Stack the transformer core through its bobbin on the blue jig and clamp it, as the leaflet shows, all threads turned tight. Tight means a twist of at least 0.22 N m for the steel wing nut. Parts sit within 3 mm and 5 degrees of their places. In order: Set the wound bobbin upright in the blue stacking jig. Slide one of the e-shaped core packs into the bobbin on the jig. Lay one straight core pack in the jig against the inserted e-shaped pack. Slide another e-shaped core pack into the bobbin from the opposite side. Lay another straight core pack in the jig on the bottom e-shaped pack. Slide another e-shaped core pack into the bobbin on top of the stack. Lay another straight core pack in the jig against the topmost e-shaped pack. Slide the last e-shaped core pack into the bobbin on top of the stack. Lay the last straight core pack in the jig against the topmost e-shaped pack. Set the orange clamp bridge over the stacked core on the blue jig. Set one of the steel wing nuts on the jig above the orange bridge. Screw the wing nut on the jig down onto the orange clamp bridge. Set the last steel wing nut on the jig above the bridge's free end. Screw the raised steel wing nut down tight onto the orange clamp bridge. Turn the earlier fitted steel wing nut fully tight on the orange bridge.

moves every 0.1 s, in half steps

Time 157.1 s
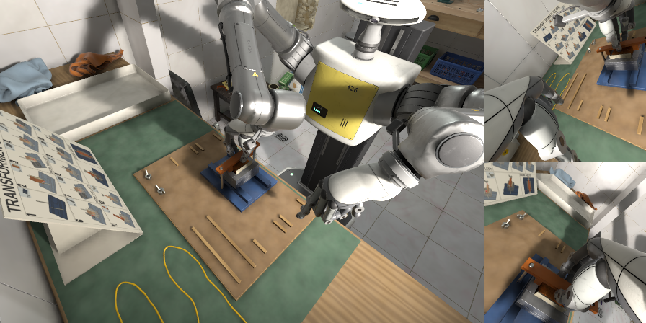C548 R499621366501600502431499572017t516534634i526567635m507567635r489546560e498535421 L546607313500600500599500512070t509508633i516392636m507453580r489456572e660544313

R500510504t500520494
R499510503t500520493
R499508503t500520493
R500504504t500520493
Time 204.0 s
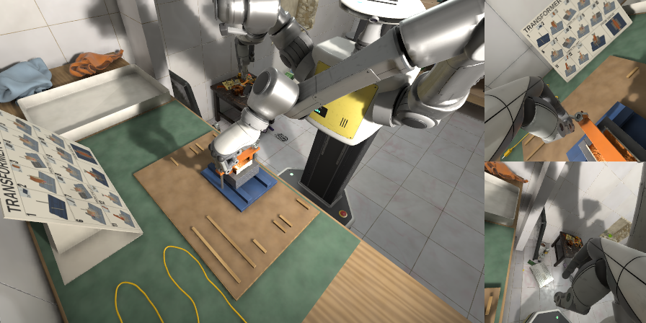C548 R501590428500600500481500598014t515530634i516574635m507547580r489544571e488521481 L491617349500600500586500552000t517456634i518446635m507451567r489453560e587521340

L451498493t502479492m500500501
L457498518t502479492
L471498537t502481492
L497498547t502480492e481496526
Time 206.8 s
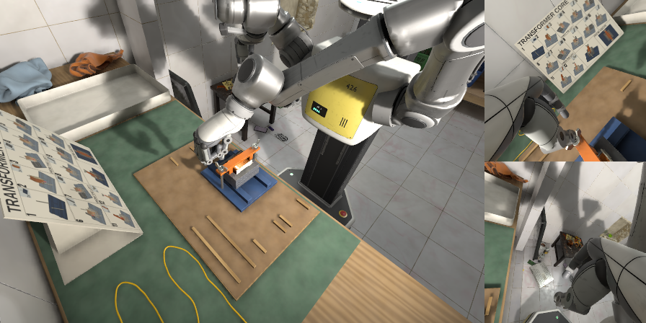C548 R501590429500600500481500598014t515530634i516574635m507547580r489544571e488521481 L484612354500600500589500545014t515471634i517427636m507454577r489456569e584520344

L522502498500520500500m500500502
L522504501500518500500m500500502
L516506499500514500500t500499500m500499502
L512506500500508500500
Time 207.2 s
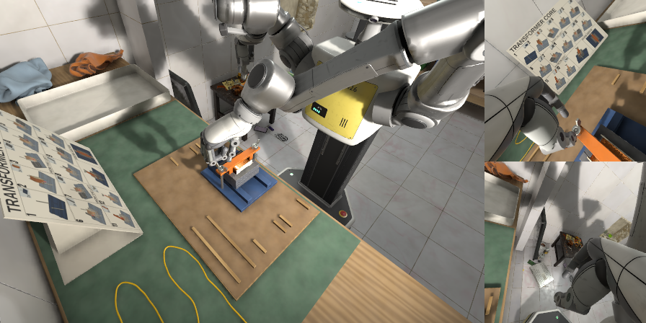C548 R501590429500600500481500598014t515530634i516574635m507547580r489544571e488521481 L487613354500600500594500533015t515472634i517426636m507453579r489456571e588521339

L507504500500504500500
hold
L503498501
hold
hold
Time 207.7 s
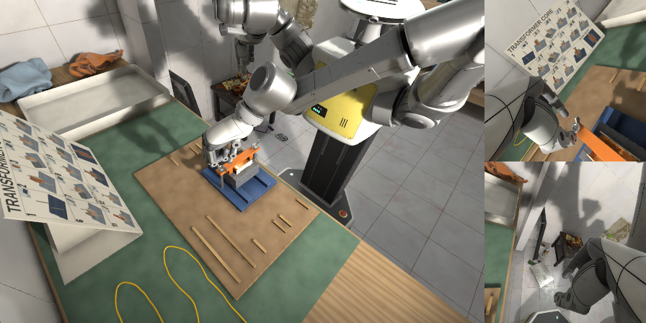C548 R501590428500600500481500598014t515530634i516574635m507547580r489544571e488521481 L488614354500600500595500531015t515471634i517426636m507453580r489456571e589521338

hold
hold
L501500502
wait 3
L502510499t500498501i499502500e493506500
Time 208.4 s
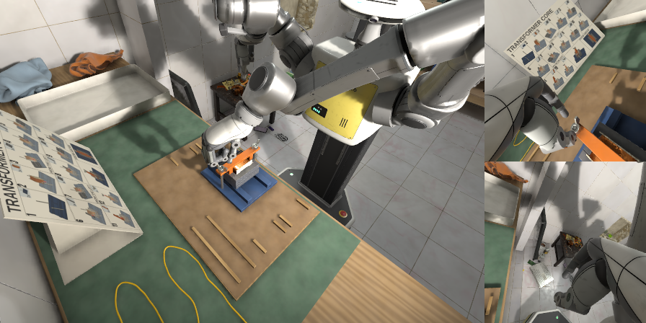C548 R501590428500600500481500598014t515530634i516574635m507547580r489544571e488521481 L488614354500600500595500531015t515471634i517426636m507453580r489456571e588521339

L502520499503500501500t500498500i500505499e487512494
L501524502t502488497i502515496m500500498r500500498
L503522501500504500500t500498500i500501500m500501500r500500501
L503514501500526500500i499496501m500500501r500500501
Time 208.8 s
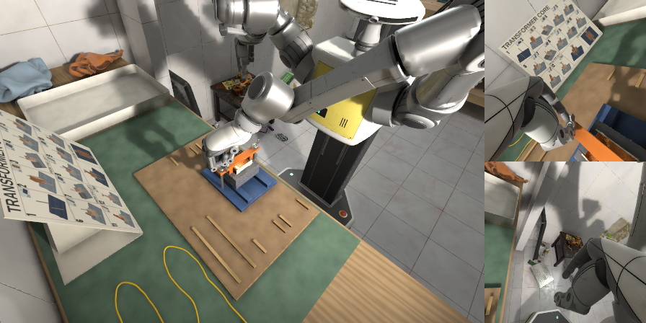C548 R501590428500600500481500598014t515530634i516574635m507547580r489544571e488521481 L488619354500600500596500528005t516465633i517434635m507453579r489457571e586524337

L504504500500548500500r500500501e509512477
L503498498501560502500t500502501e512516474
L502496499501564502500t500501500e510530460
L502498499501564502500e509564428
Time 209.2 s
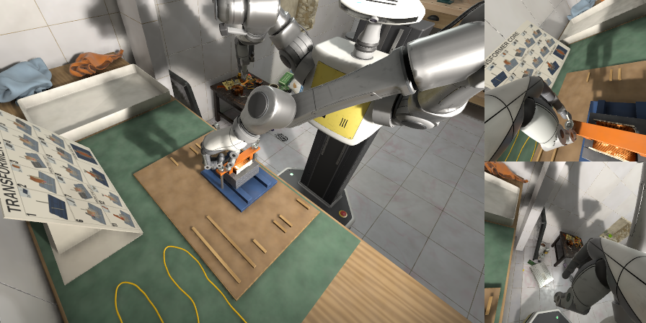C548 R501590429500600500481500598014t515530634i516574635m507547580r489544571e488521481 L488619355500600500599500485012t515469635i516430636m507453581r489456571e589527331

L502498499500564500500
L502498496500564500500
L502498496500564500500t500498500
L502498496503564501500
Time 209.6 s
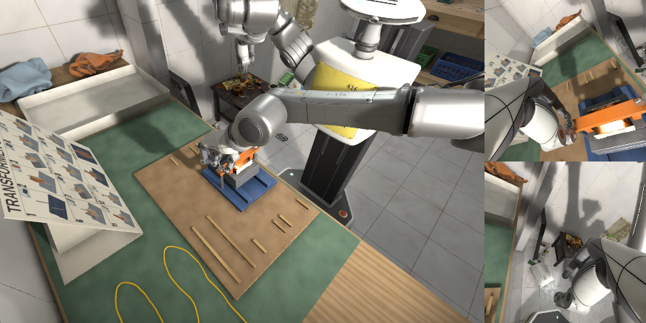C548 R501590428500600500481500598014t515530634i516574635m507547580r489544571e488521481 L488619354500600500582500443012t515469635i516429636m507453581r489456571e589546315

L501498497502566499500t500498500i500501500
L499498498500566500500t500498499e460578482
L499498498500564500500i501503499
L499498498502564499500
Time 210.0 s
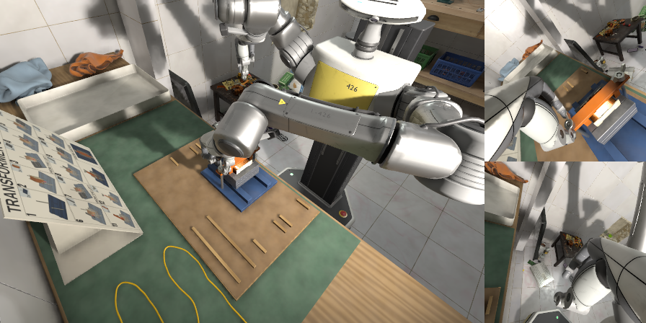C548 R501590428500600500481500598014t515530634i516574635m507547580r489544571e488521481 L488619354499600500549500413011t516467634i516428636m507453581r489456571e583562310

L499498498502566499500i501504499e441550519
L498498501500566500500i501505499
L498496501500562500500i501505499
L498496501499540498500t501496499i502508498m500500498r500500499
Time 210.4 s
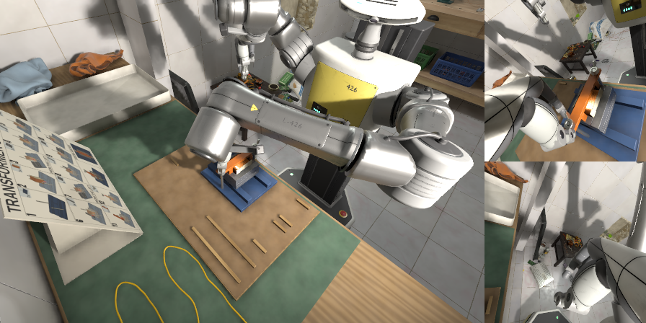C548 R501590428500600500481500598014t515530634i516574635m507547580r489544571e488521481 L488619354499600501508501400011t516467634i516427636m507453581r489456571e573571313

Lt502491498i502512497m500500496r500500497
Lt502489497i502515496r500500497
Lt502488497i503516496m500500497r500500497
Lm500500498r500500497
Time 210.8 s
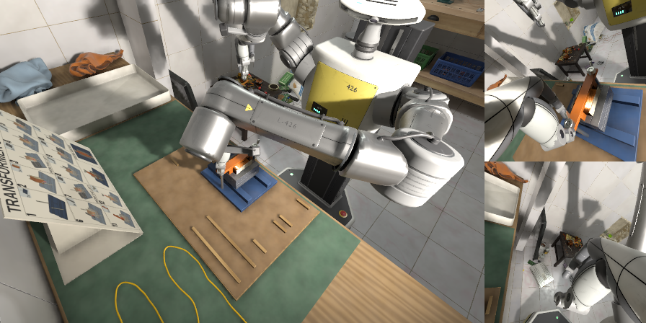C548 R501590428500600500481500598014t515530634i516574635m507547580r489544571e488521481 L488619354500600501505501400009t516466634i516428636m507452576r489456568e571571315

R499500503500506500500 L499496503500498500500t500492498i502513497r500500499
R498500504500512500500 L499496503500492500500t500499500i501505499m500500502r500500503
R497500507500518500500 L499494503500486500500t499504501i500500499m500501504r500500505
R497498507500524500500 L500488504498480501500t499505501i500499500
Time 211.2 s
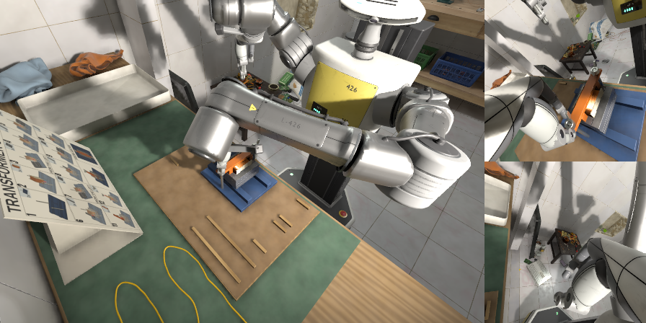C548 R500590429500600500491500600014t515530634i516574635m507547580r489544571e488522482 L488619354500600501514501401010t516468634i516429635m507453579r489457571e572571314

R495498508500532500500 L509472511498476501500e523470492
R495498510498536501500 L523458521500476500500t499503500e532460491
R496498512498538501500 L546466542500478500500e547460484
R496498509500538500500 L567484562500480500500t500500499e556462481
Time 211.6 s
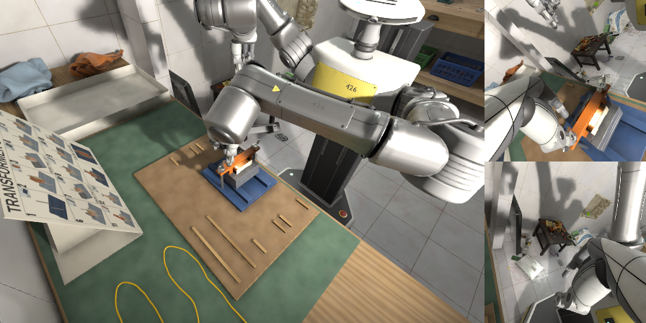C548 R499590431499600500517500598014t515530634i516574635m507547580r489544571e487523485 L494613360500600500530500405015t515472635i516428636m507453579r489456571e580563311

R495498508500538500500 L576494568500482500500e559462484
R494500509500538500500 L572498566500482500500t500499500e553464490
R493500511500538500500 L561500556500486500500e542468495
R495498510500538500500 L550502546502488499500e532472499
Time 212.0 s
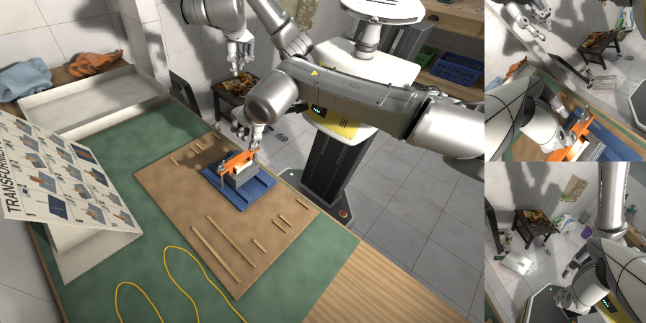C548 R497590433500600500544500590014t515530634i516574635m507547580r489544571e486525489 L507613373500600499541499409014t515471634i516428636m507453580r489456571e591554309

R494498509500538500500e485520521 L537504533503492501500
R494498509500538500500e482526523 L526506522502494499500
R492500510500538500500e482526528 L514502510
R495500510500538500500e480530529
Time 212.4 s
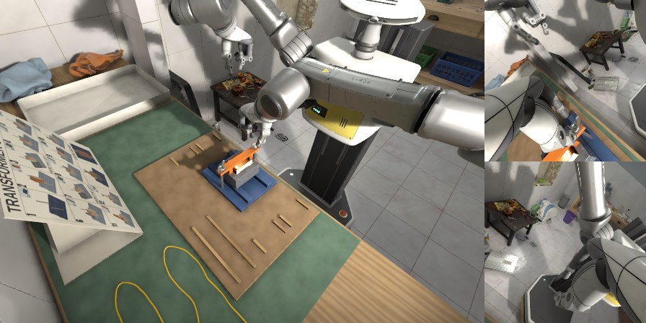C548 R495590435499600500567500574014t515530634i516574635m507547580r489544571e483529495 L512614377500600500545500411014t515471634i516428636m507453580r489456571e595551309

R495498510500538500500e483528530
R494498509500538500500e484528531
R496498509500538500500e487530532
R496498509498536501500e491526531
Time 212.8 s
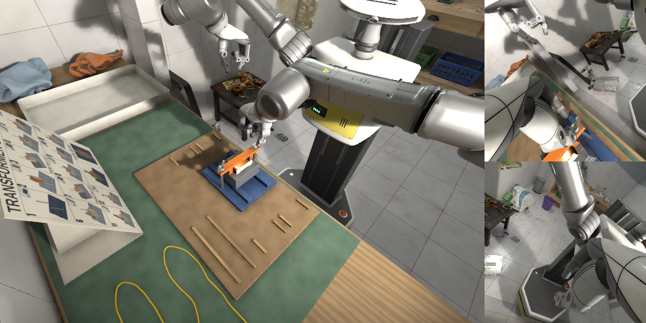C548 R494590437500600500585500552014t515530634i516574635m507547580r489544571e480535502 L512614377500600500545500411014t515471634i516428636m507453580r489456571e595551309

R495498508498530501500
R497498507500524500500
R500500504500520500500e492520514
R501498502500514500500
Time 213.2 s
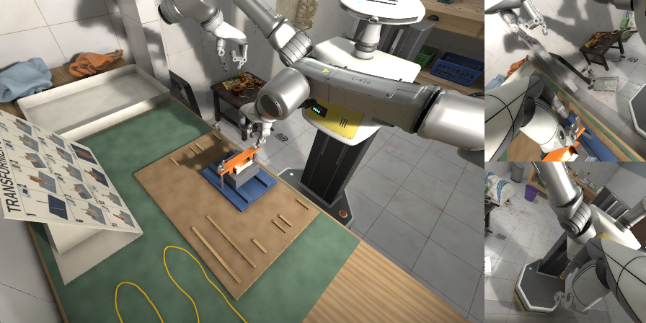C548 R493590438499600500593501537014t515530634i516574635m507547580r489544571e479539507 L512614377500600500545500411014t515471634i516428636m507453580r489456571e595551309

hold
hold
hold
L503508501t500499500i500502500
L502520503499500503500t501493498i501508498r500500499
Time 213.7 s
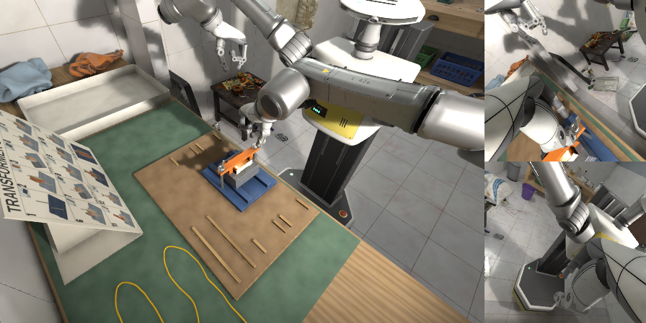C548 R493590438499600500593500536014t515530634i516574635m507547580r489544571e479540508 L512614377500600500545500411013t515470634i516428636m507453579r489456571e595551309

L502524503t500498500i500503500r500501500
L503520501501504502500t500496499i500504499r500500499
L504512500500526500500t500491497i501509497m500500498r500500498
L502504499500550500500t499500500i500501500m499500501r500499500e459550495
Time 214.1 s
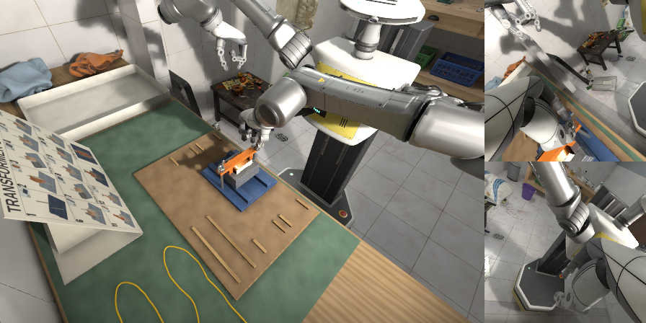C548 R493590438499600500593501536014t515530634i516574635m507547580r489544571e479540508 L512619377499600500538500407003t516464633i517435634m507453579r489457570e592555308

L502500499500562500500t499504501i499495501r500500501
L503498501500564500500t499506502i499494502
L503500501499564498500e443540515
L503498501499564498500t500501500i500499500
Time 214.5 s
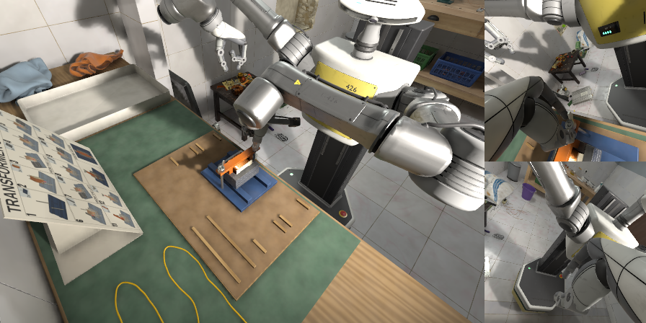C548 R493590438499600500593500536014t515530634i516574635m507547580r489544571e479540508 L512619377499600500494500400010t515469634i516430636m506453581r489457571e582565309

L501498502499564498500t500499500
L501498502500564500500e444522531
L501498502500564500500i500501500
L501498502497564499500t500498500
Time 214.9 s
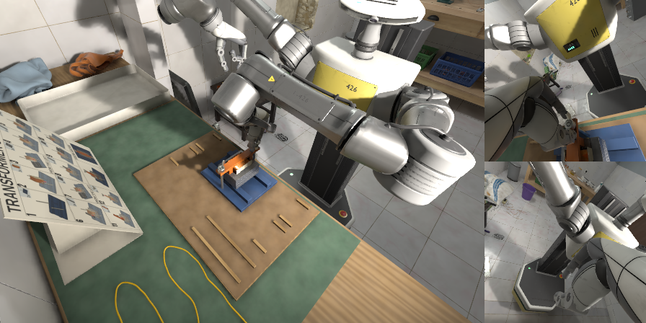C548 R493590438499600500593501536014t515530634i516574635m507547580r489544571e479540508 L512619377499600501451500413011t515469634i516430636m506453581r489457571e571570315

L501498502497564499500i500502500
L502498503497564499500e450510541
L502498503499566498500
L502498503499566498500i501503499e458500543
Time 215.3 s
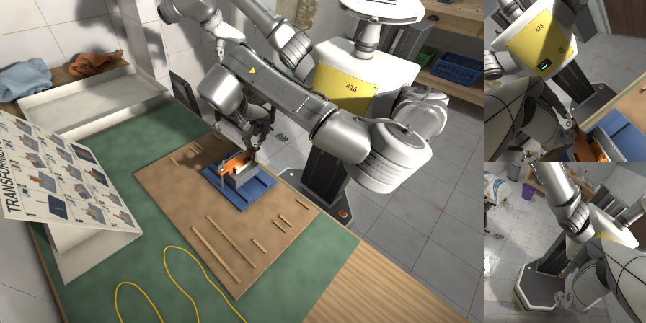C548 R493590438499600500593501536014t515530634i516574635m507547580r489544571e479539508 L512619377499600500417500444011t515469635i516429636m506453581r489457571e562572322

L502498503498566501500t501498499i501504499e467476545
L502498503498566501500e476450548
L504498502498566501500t500498499e480440551
L504498502498562501500i501505499e486440549
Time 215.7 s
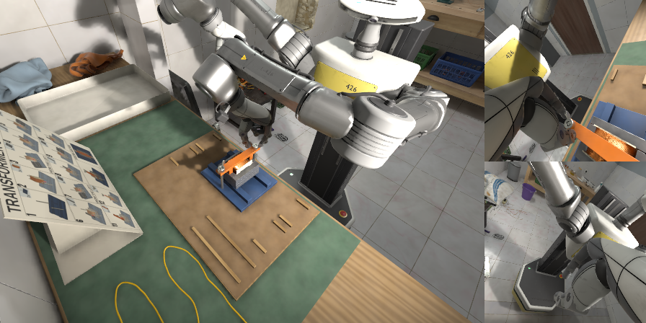C548 R493590438499600500593500536014t515530634i516574635m507547580r489544571e479539508 L511619377499600501401499486011t515469634i516429636m506453581r489457571e557564331

L504496502497540499500
Lt501497500i502506499
L504498502500506500500i502506498e497496507
Li502507498
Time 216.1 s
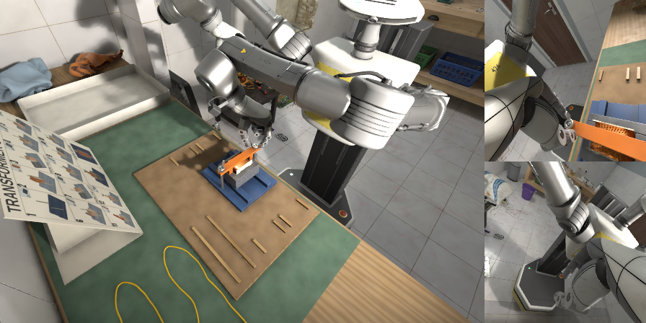C548 R492590438500600500593500536014t515530634i516574635m507547580r489544571e479540508 L511619377500600500400500502011t515469634i516429636m506453581r489457571e556559335

hold
L504498502498506501500i502507498m499500500
L504498502498520501500t501496499i503508498e496482517
L504498502500534500500e498462530
